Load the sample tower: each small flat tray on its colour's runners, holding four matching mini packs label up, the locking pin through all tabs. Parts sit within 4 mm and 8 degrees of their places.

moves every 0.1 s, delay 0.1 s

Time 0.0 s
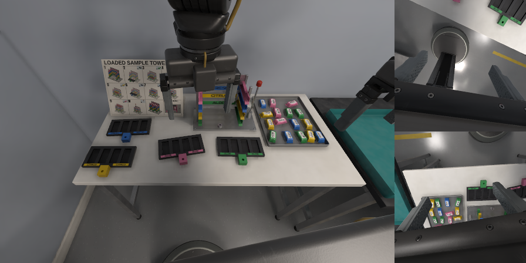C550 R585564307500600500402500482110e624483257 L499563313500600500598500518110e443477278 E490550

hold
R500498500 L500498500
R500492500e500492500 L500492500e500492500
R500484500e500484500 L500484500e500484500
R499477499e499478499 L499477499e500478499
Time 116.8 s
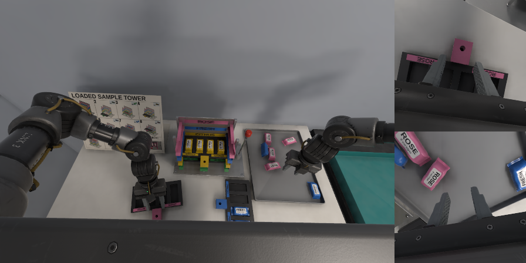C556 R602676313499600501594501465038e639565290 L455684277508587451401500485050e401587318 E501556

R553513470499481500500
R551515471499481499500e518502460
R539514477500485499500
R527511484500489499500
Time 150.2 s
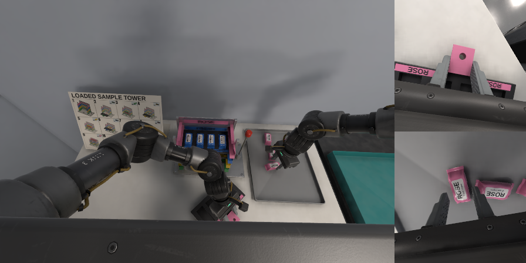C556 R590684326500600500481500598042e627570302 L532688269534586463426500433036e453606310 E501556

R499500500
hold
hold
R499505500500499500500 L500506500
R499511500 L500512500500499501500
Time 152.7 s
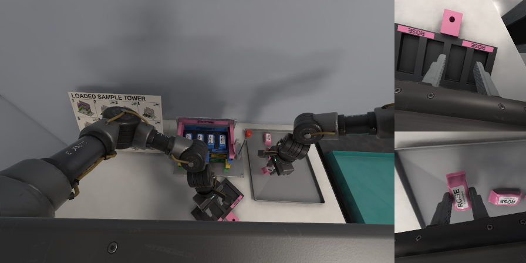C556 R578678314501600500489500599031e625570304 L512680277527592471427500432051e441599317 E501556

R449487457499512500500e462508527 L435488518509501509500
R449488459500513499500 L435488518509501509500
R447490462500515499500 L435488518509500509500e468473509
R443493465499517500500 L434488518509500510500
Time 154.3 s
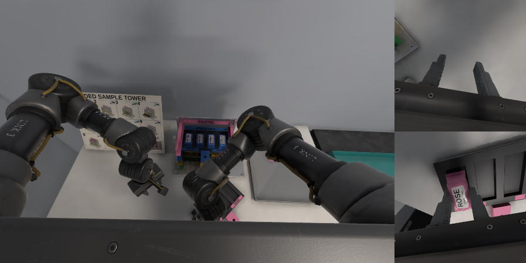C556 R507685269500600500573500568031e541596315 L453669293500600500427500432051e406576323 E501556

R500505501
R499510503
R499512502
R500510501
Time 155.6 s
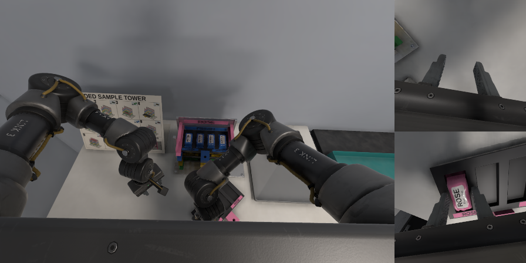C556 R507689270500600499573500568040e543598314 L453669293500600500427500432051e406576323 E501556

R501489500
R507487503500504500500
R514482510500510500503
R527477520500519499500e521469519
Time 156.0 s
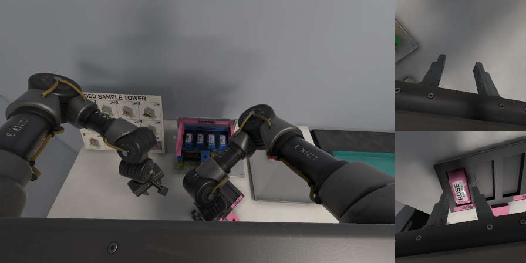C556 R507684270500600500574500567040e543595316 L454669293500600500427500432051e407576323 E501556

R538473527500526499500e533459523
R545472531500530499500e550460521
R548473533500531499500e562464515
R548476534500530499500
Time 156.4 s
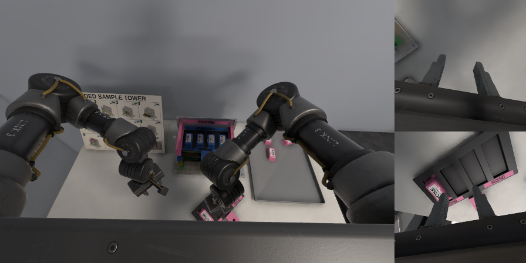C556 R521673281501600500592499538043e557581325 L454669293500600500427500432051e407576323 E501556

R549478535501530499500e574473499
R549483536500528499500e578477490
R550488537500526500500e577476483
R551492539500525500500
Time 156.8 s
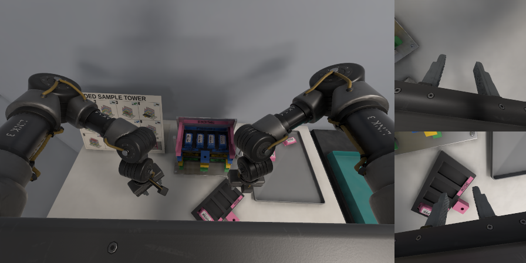C556 R541664295502600500600498497043e586569325 L453669293500600500427500432051e406576323 E501556

R551496539500523499500
R550500540501522499500
R549505540501520499500
R550508540500519500500
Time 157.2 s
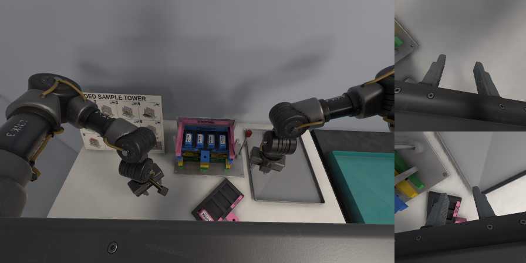C556 R562662312502600499593498463043e612561315 L453669293500600500427500432051e406576323 E501556

R549510540500519500500
R549512540501519500500e518500485
R548514540501520500500
R547516539501519500500
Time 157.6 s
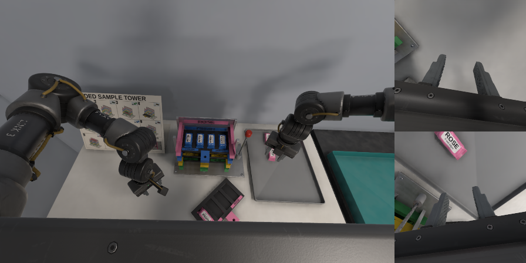C556 R582666329502600498579498439043e624561307 L453669293500600500427500432051e406576323 E501556

R547518538501519500500
R547521538501520500500
R546522538501520500500
R545523537501520500500
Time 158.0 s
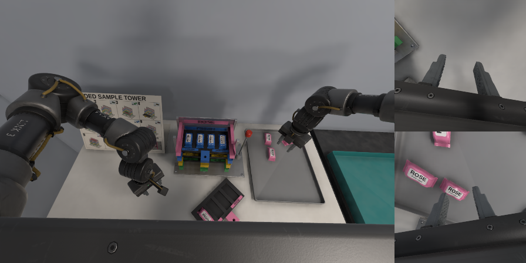C556 R602674345501600498559498419043e625565305 L453669293500600500427500432051e406576323 E501556

R542523536501519500500
R533520529501515500500
R522514520501510499500
R511507510501505499500
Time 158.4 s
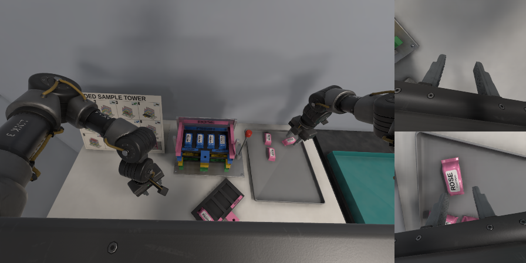C556 R619683359499600499536499407043e615576310 L453669293500600500427500432051e406576323 E501556

hold
hold
hold
hold
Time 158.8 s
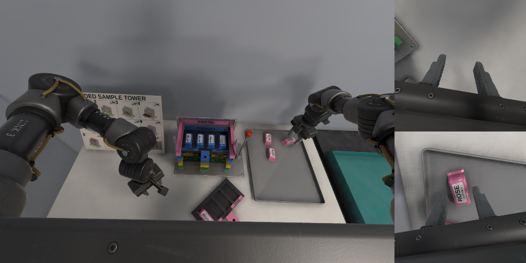C556 R622684362500600500532500405043e612579311 L454669293500600500427500432051e407576324 E501556

R497506500500501500500
R495511500
R495514499
R498513499
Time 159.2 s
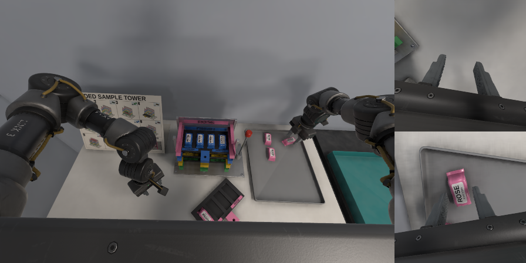C556 R621687361500600500531500405043e610581312 L453669293500600500427500432051e406576323 E501556

R500508500
R500503500501500500483
hold
R500500500500500500500
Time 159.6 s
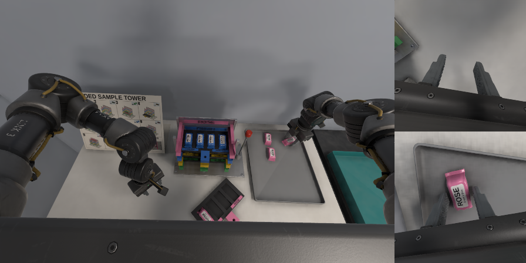C556 R620690361500600500531500405043e608584312 L453669293500600500427500432051e406576323 E501556

hold
R500500500
hold
R500498499500500500494
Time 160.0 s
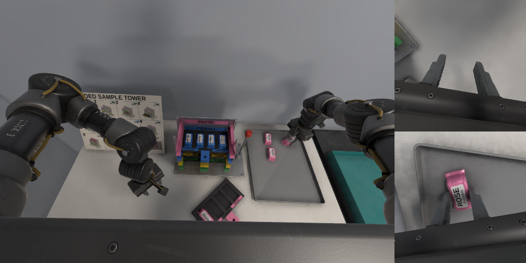C556 R620690362500600500531500405031e608584312 L453669293500600500427500432051e406576323 E501556

R500490500
R500481499
R496478494500497500500
R490480486500494500500
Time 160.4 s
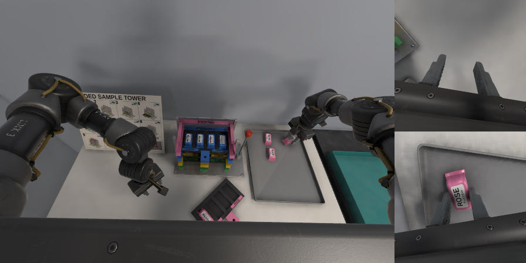C556 R620686361500600500531500405031e611580311 L453669293500600500427500432051e406576323 E501556

R479484472500487500500
R470487460500481499500
R464488453500477499500
R461488450500476500500
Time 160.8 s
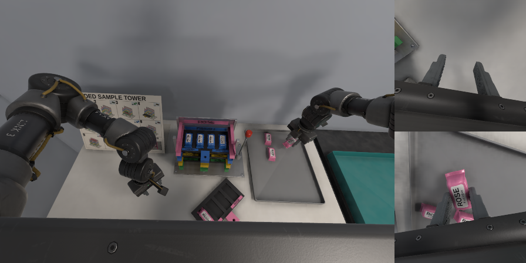C556 R613680351501600501547500412031e624571304 L453669293500600500427500432051e406576323 E501556

R460488448500476500500
R460489449500476500500
R460490450500475500500
R458491450500473499500
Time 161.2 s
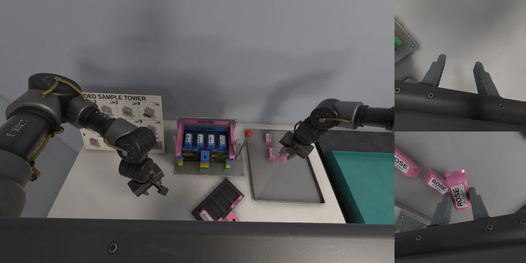C556 R597675331502600503574500432031e632567298 L453669293500600500427500432051e406576324 E501556

R456492452500472499500
R453492454500471500500e482505517
R450494457499470500500e473509525
R449495460499468500500e462512531
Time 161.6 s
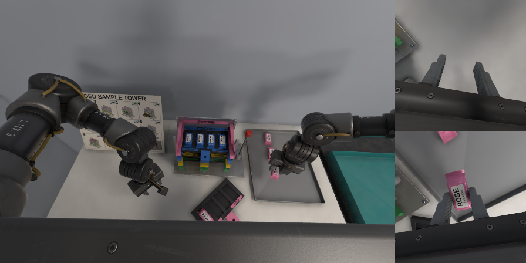C556 R579671311502600504594500466031e629568301 L453669293500600500427500432051e406576324 E501556

R447498463499466500500e450517535
R444500465499464501500e438519536
R442503469499465500500
R441507472499466500500
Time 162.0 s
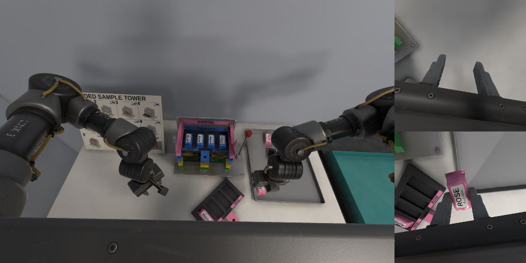C556 R558670295499600504599500514031e610574314 L453669293500600500427500432051e406576323 E501556

R440513475499470500500e414522521
R441518477499475500500e417521512
R444524481499481499500
R448527484498485499500
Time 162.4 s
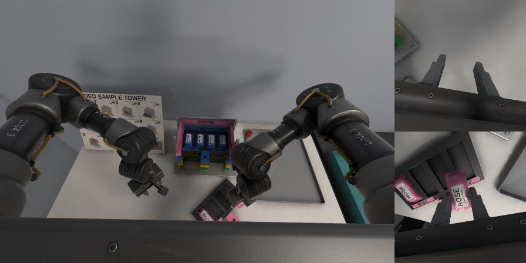C556 R534675284499600502584500554031e576583323 L454669293500600500427500432051e407576323 E501556

R459524488499490499500
R472518493499495500500
R486511497
R496504499
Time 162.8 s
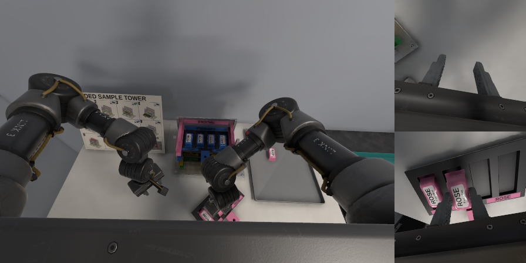C556 R516685279500600500574500567031e556593320 L454669293500600500427500432051e407576323 E501556

R500500500
hold
hold
R502504499501499500500
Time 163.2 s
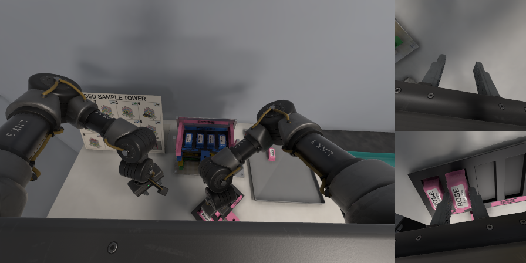C556 R515686279500600500574500567031e555594319 L453669293500600500427500432051e406576323 E501556

R505508498
R504511498
R502510499
R501506500
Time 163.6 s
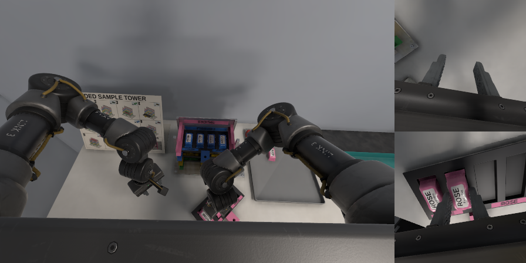C556 R516688278500600500574500568031e557596318 L454669293500600500427500432051e407576323 E501556

R500502500500500500514
R500501500500500500509
hold
hold
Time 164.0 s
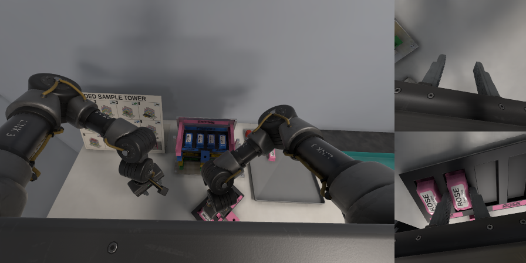C556 R516690278500600500574500567041e558597317 L454669293500600500427500432051e407576323 E501556

R500498499
R500492499
R499487500
R499487500
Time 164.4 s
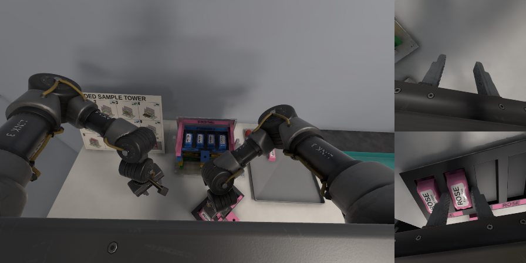C556 R516689278500600500574500567040e557596318 L453669293500600500427500432051e406576323 E501556

R501489501
R510487502500498500500
R521483506500497500503
R537480511501496501500
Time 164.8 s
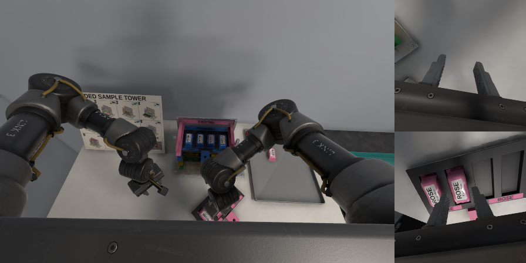C556 R518684278500600500573500568040e558593320 L454669293500600500427500432051e407576323 E501556

R551478515501495501500e558473509
R559478519501496501500e573469503
R561479523501499501500
R560483528501505501500
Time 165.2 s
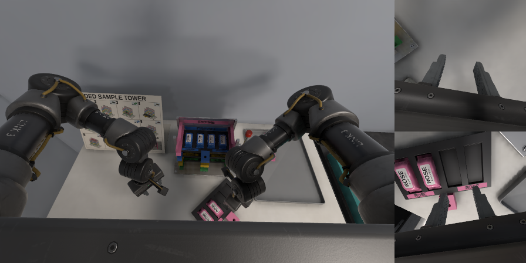C556 R536675284498600502569500573043e579582323 L454669293500600500427500432051e407576323 E501556

R556487532501511500500
R551493539501520500500
R547498546500528500500
R543506551500532499500e537485477
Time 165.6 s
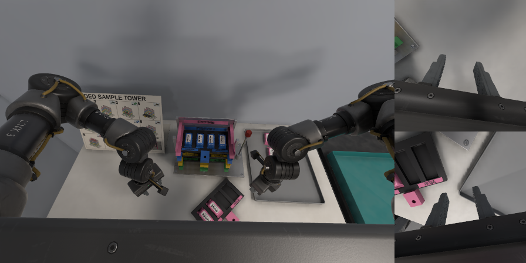C556 R559669298498600504579499561043e612571313 L453669293500600500427500432051e406576323 E501556

R540512553499532499500e521491485
R537516553499529499500e511499491
R536519554499526500500e504503496
R534522553499524500500
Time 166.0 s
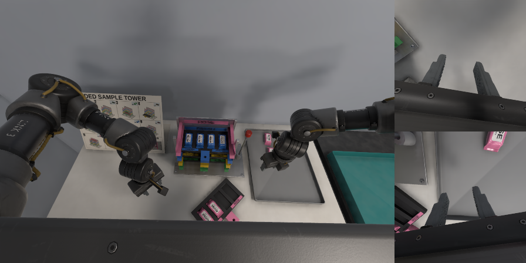C556 R576673319500600502598499521043e624567306 L453669293500600500427500432051e406576323 E501556

R532522550499521500500
R525519539499516500500
R517513529500511500500
R508507515
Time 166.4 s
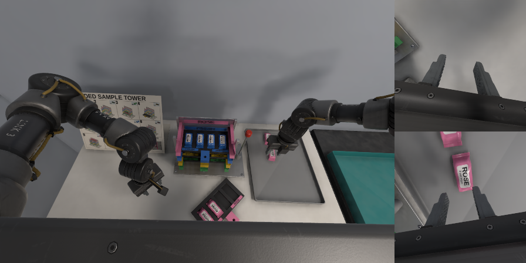C556 R589682340500600500600500491043e621571307 L453669293500600500427500432051e406576323 E501556

hold
hold
hold
hold
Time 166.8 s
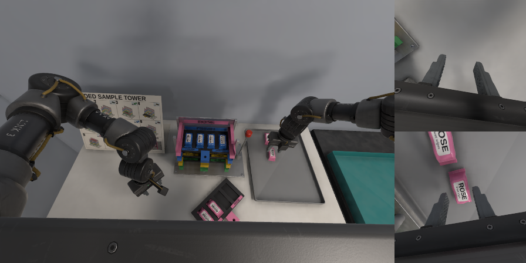C556 R592684344500600500599500487043e620572308 L454669293500600500427500432051e407576323 E501556

R500506498500501500500
R500513497
R500516497
R500514498
